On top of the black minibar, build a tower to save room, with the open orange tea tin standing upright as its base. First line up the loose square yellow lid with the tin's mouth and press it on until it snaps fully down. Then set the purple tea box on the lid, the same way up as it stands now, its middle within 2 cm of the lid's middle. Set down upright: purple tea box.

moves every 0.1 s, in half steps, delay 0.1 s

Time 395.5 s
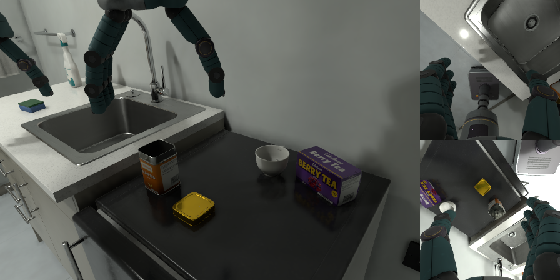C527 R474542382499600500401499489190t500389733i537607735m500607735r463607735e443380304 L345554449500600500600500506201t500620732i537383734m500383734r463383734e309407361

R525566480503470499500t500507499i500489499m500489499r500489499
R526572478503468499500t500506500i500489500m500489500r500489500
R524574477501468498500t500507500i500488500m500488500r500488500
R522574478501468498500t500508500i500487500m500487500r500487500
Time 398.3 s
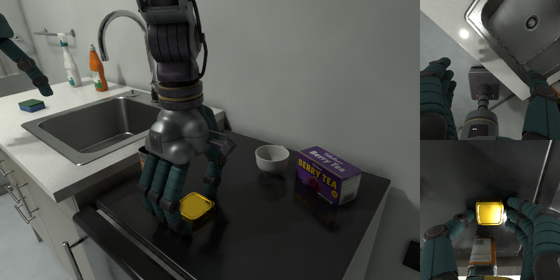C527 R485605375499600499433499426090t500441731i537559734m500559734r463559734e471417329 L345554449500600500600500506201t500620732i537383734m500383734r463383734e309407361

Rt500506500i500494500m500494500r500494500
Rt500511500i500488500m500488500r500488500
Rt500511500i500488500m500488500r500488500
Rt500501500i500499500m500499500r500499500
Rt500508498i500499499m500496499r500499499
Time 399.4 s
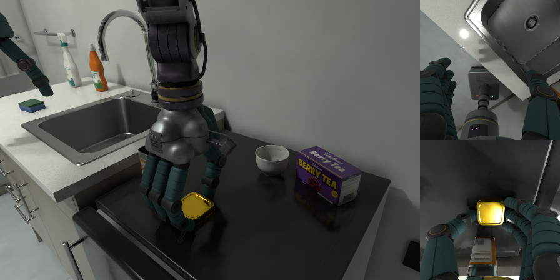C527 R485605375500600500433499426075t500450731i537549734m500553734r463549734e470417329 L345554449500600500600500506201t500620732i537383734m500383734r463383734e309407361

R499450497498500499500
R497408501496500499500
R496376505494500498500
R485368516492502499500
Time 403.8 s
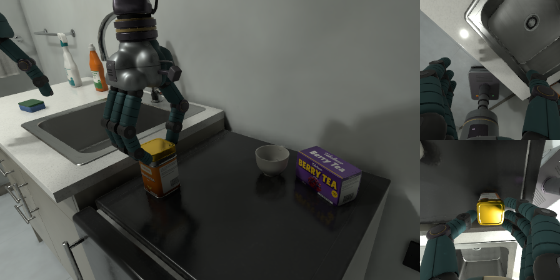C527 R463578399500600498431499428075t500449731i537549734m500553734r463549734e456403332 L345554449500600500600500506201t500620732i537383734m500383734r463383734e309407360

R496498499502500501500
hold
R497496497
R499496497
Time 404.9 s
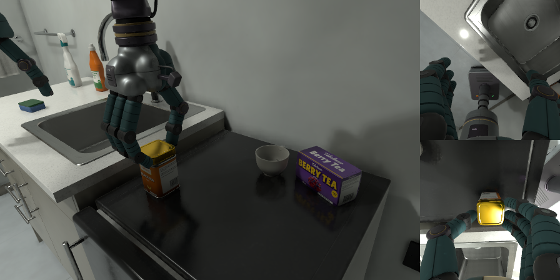C527 R462580399500600499430499428075t500449731i537549734m500553734r463549734e456403332 L345554449500600500600500506201t500620732i537383734m500383734r463383734e309407360

R496524494
R496524494
R496522494
hold
hold
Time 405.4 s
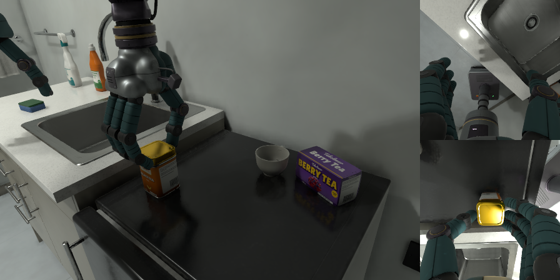C527 R462581399500600500430500428075t500449731i537549734m500553734r463549734e457404333 L345554449500600500600500506201t500620732i537383734m500383734r463383734e309407361

R496526494
R495530491
R495530491
hold
hold
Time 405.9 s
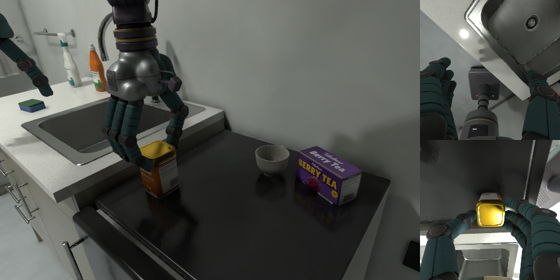C527 R462582399500600500430500428075t500449731i537549734m500553734r463548734e457405334 L345554449500600500600500506201t500620732i537383734m500383734r463383734e309407361

R496506494
R497492497
R499486497
R499480497
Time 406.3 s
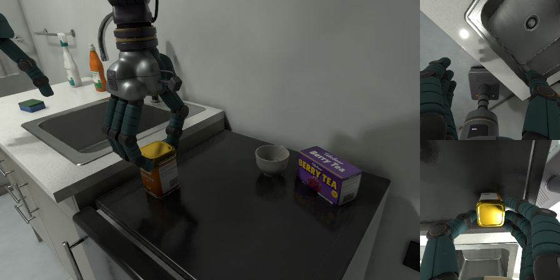C527 R463581399500600499430499428075t500449731i537549735m500553734r463549734e457405333 L345554449500600500600500506201t500620732i537383734m500383734r463383734e309407360

R497482497
hold
R498494499
hold
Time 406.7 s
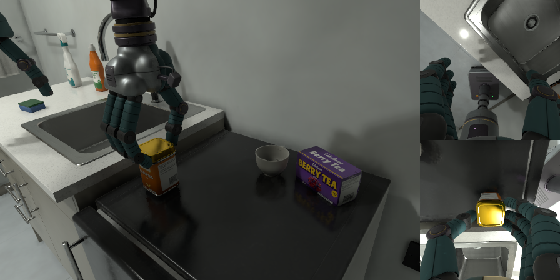C527 R462580399500600499430499428075t500449731i537549735m500553734r463549734e456404332 L345554449500600500600500506201t500620732i537383734m500383734r463383734e309407360

hold
hold
R497494497
hold
hold
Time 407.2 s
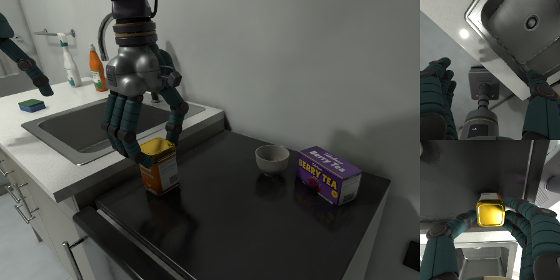C527 R462580399500600499430499428075t500449731i537549735m500553734r463549734e456403332 L345554449500600500600500506201t500620732i537383734m500383734r463383734e309407360

hold
R496502499
R496510499
R497512497
R499506497
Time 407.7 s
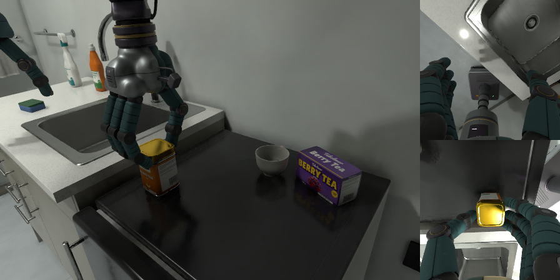C527 R462581399500600499430499428075t500449731i537549735m500553734r463549734e457405333 L345554449500600500600500506201t500620732i537383734m500383734r463383734e309407360

R499500497
hold
hold
Rt500517496i500491498m500489498r500492498
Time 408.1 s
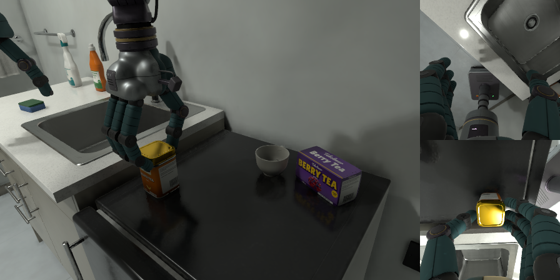C527 R462582399500600499430499428077t500449731i537550735m500554734r463549734e457405333 L345554449500600500600500506201t500620732i537383734m500383734r463383734e309407360

R499500497t500506499i500497500m500496500r500497500
Rt500499500i500501500m500501500r500501500
Rt500499500i500501500m500501500r500501500
R499496497t500498500i500502500m500502500r500502500
R497488497t500498500i500502500m500502500r500502500
R497464497t500497500i500503500m500503500r500503500
R501440496m500502500
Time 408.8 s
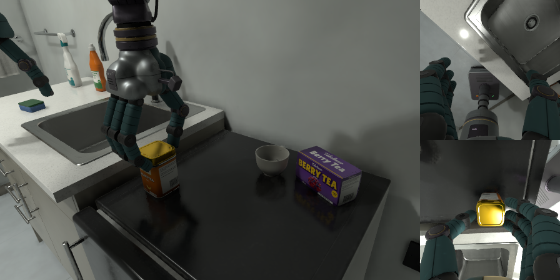C527 R462580399500600499430499428082t500446731i537553735m500556734r463552734e456403332 L345554449500600500600500506201t500620732i537383734m500383734r463383734e309407360

R523436496500506500500t500498500i500502500m500499500r500502500
R548452493500512500500t500498500m500498500r500502500
R584474489499512502500t500498501
R610488488499512502500
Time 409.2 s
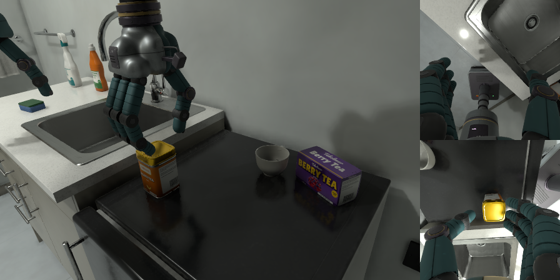C527 R469570398500600500427500432083t500444731i537554735m500556734r463554734e456399327 L345554449500600500600500506201t500620732i537383734m500383734r463383734e309407360

R626498486500512500500m500499500
R627504484501512498500
R623508483501512498500
R623508485501512498500
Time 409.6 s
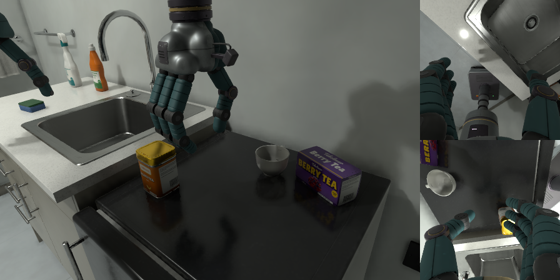C527 R497571396499600499421498439084t500443732i537554735m500555734r463554734e466406322 L345554449500600500600500506201t500620732i537383734m500383734r463383734e309407360

R620508486501512496500
R622508486501512496500
R622508486502512494500
R623510485502512494500
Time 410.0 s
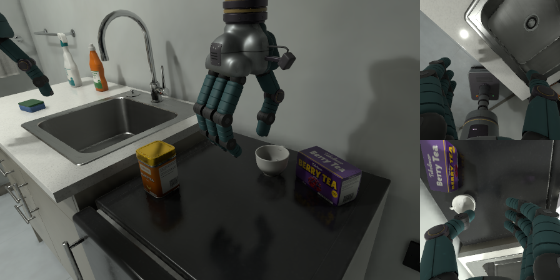C527 R522573394498600499416498445084t500443732i537554735m500555734r463555734e474417321 L345554449500600501600500506201t500620732i537383734m500383734r463383734e309407360

R623510485502512494500
R623508485501514496500
R622508486501514496500
R617508487502512494500
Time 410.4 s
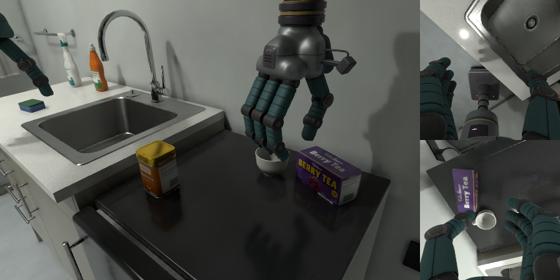C527 R548575391497600499412497453084t500443732i537554735m500555734r463555734e483432322 L345554449500600501600500506201t500620732i537383734m500383734r463383734e309407360

R598508488502510494500
R573504490502508494500
R539500494
hold
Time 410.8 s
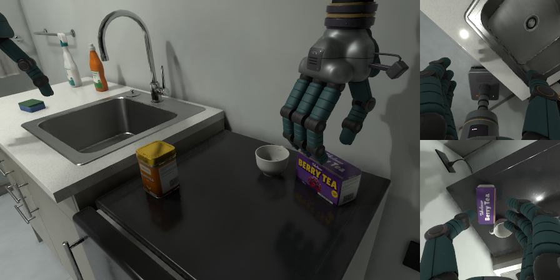C527 R564577390497600500409497458084t500443732i537554735m500555734r463555734e488445323 L345554449500600501600500506201t500620732i537383734m500383734r463383734e309407360

R498496499500500494500
hold
R498500499
R501520503
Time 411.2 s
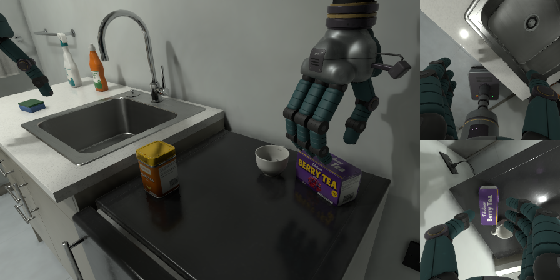C527 R564577390500600500409500458084t500443732i537554735m500555734r463555734e487444323 L345554449500600500600500506201t500620732i537383734m500383734r463383734e309407360

R501544507501500498500
R500564506
R497568503
R496562499
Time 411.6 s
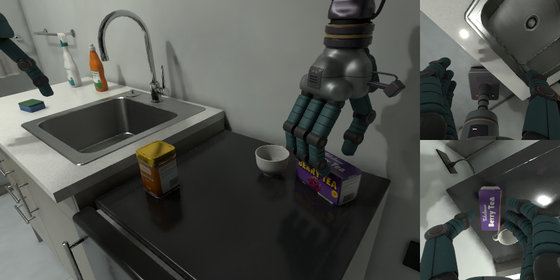C527 R565589391500600499409499458084t500443732i537554735m500555734r463555734e489453326 L345554449500600500600500506201t500620732i537383734m500383734r463383734e309407360

R495552496
R497530497
hold
hold
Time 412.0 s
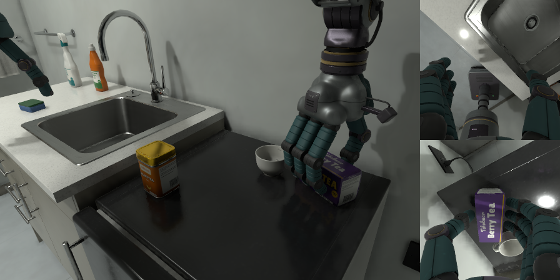C527 R565598391500600500409500458084t500443732i537554735m500555734r463555734e489458326 L345554449500600500600500506201t500620732i537383734m500383734r463383734e309407360

hold
Rt500503500i500497500m500497500r500497500
Rt500509500i500491500m500492500r500492500
Rt500512500i500488500m500488500r500488500
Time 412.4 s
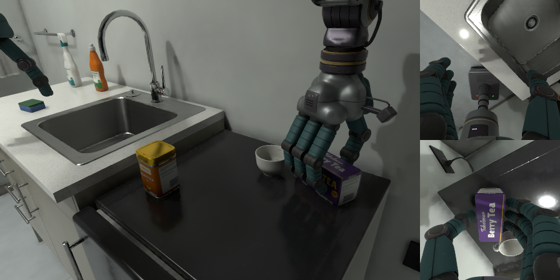C527 R565597391500600500409500458079t500445732i537551735m500552735r463552734e489457326 L345554449500600500600500506201t500620732i537383734m500383734r463383734e309407360

Rt500511500i500490500m500488500r500489500
Rt500503500i500498500m500498500r500499500
Rt500503499i500500499m500501500r500501500
Rt500505498i500499499m500501499r500500499
Rm500499499
R498490499t500507498i500495499m500496499r500495499
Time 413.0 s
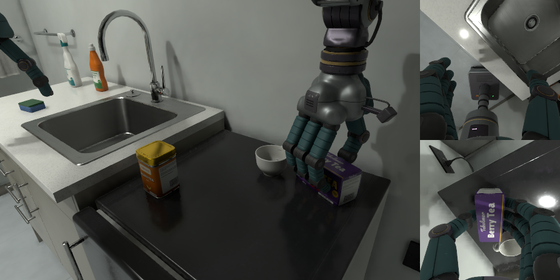C527 R565597391500600500409500458063t500453732i537545734m500545734r463546734e489457326 L345554449500600500600500506201t500620732i537383734m500383734r463383734e309407360

R498462499t500506499
R498426499
R499390497
R495370496
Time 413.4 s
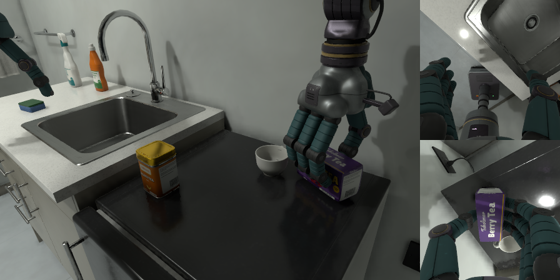C527 R565589391501600500409501458062t500454731i537544734m500544734r463544734e488448324 L345554449500600500600500506201t500620732i537383734m500383734r463383734e309407360

R486366498r500497500
R470378501
R431416505
R396454508
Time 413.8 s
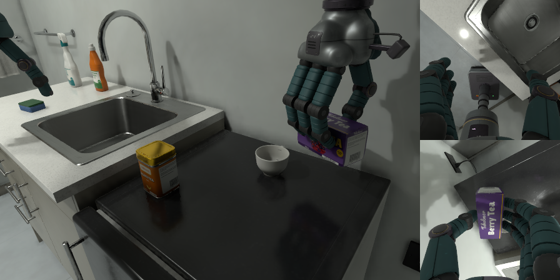C527 R561564391502600501409502458061t500454731i537544734m500544734r463544734e482430321 L345554449500600500600500506201t500620732i537383734m500383734r463383734e309407361

R370482508
R368490507
R365492508
R368494507
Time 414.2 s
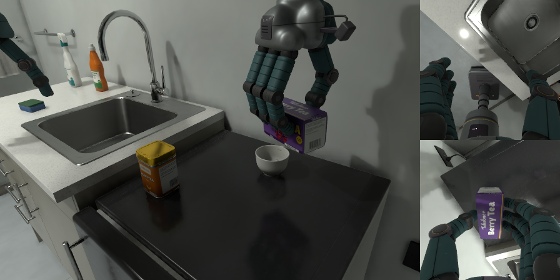C527 R536561393502600501409502459061t500454731i537544734m500544734r463544734e473412319 L345554449500600500600500506201t500620732i537383734m500383734r463383734e309407361

R368494507
R370494508
R369494510
R367494509
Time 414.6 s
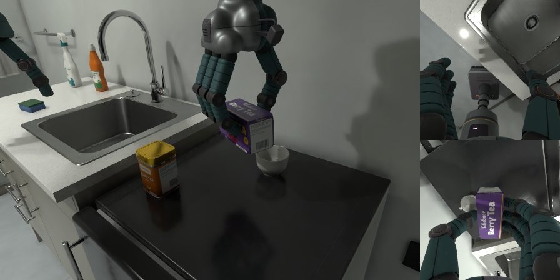C527 R509561395502600501409502459061t500454731i537544734m500544734r463544734e463402319 L345554449500600500600500506201t500620732i537383734m500383734r463383734e309407361

R367494509
R370494508
R370496506
R374494508
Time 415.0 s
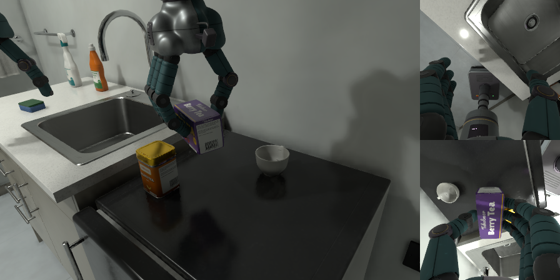C527 R483561397502600500409502459061t500454731i537544734m500544734r463544734e455395321 L345554449500600500600500506201t500620732i537383734m500383734r463383734e309407361

R390494505
R418494506
R454496501
hold
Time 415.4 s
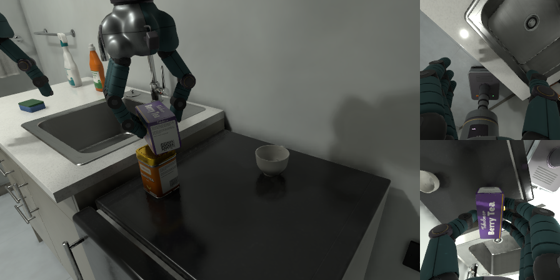C527 R463561399502600500409502459061t500454731i537544734m500544734r463544734e449392324 L345554449500600500600500506201t500620732i537383734m500383734r463383734e309407361

hold
L499496497
hold
hold
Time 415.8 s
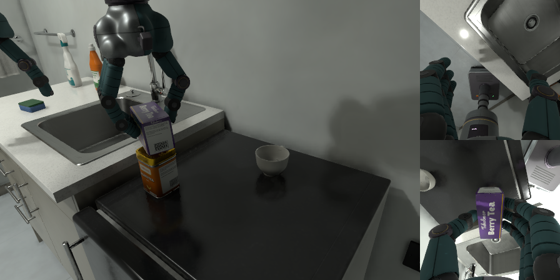C527 R462561399501600499409500459061t500454731i537544734m500544734r463544734e450392324 L345554449500600500600500506201t500620732i537383734m500383734r463383734e309407360

R496504499
R494516498
R496522499
R496520499
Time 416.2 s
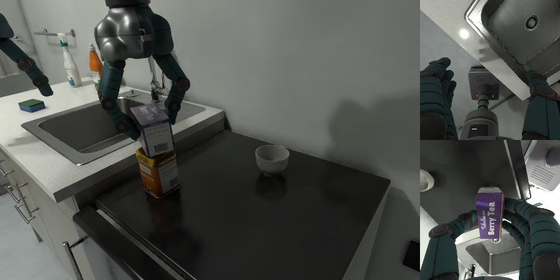C527 R462563399500600499409500459061t500454731i537544734m500544734r463544734e450393325 L345554449500600500600500506201t500620732i537383734m500383734r463383734e309407360

hold
R497500497
hold
hold
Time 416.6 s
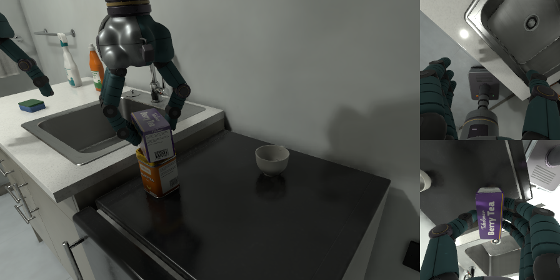C527 R462566399500600499409500459061t500454731i537543734m500544734r463544734e451395326 L345554449500600500600500506201t500620732i537383734m500383734r463383734e309407360

R499496497
Rt500504499i500498500m500499500r500498499
R499498497t500501500i500499500m500499500r500499500
Rt500499500i500501500m500501500r500501500
Rt500498500i500502500m500502500r500502500
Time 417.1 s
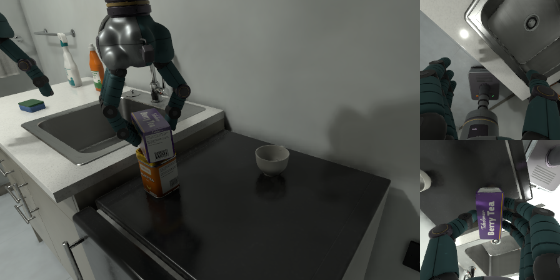C527 R462566399500600499409500459062t500453732i537544734m500544734r463544734e451395326 L345554449500600500600500506201t500620732i537383734m500383734r463383734e309407360

Rt500498500i500503500m500503500r500503500
R496494499t500498500i500503500m500503500r500503500
R496482499t500492500i500507500m500507500r500507500
R499462497t500489500i500510500m500510500r500510500
R499438497r500508500
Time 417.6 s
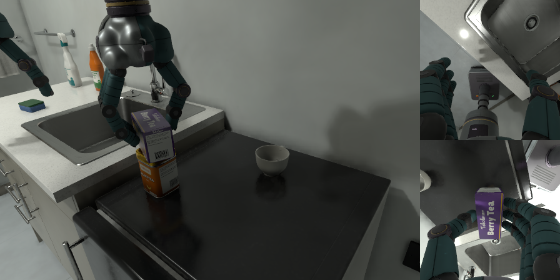C527 R462565399500600499409500459073t500448732i537550734m500550734r463550734e450393325 L345554449500600500600500506201t500620732i537383734m500383734r463383734e309407360

R500414496
R492400488500500500500
R481396471
R470408456
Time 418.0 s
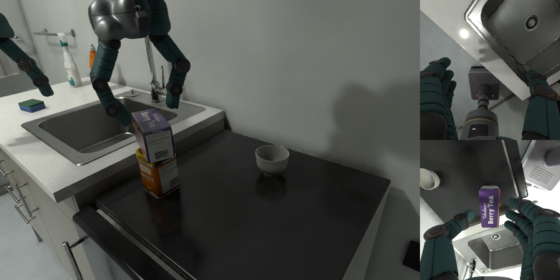C527 R461548398501600500409501458087t500441732i537556734m500556734r463556734e445384313 L345554449500600500600500506201t500620732i537383734m500383734r463383734e309407361

R467428448
R471452454
R483478474
hold
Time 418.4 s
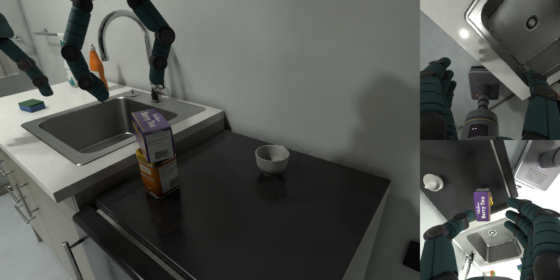C527 R456536389501600501409502458087t500441732i537556734m500556734r463556734e439377304 L345554449500600500600500506201t500620732i537383734m500383734r463383734e309407361

R498500499
hold
hold
hold
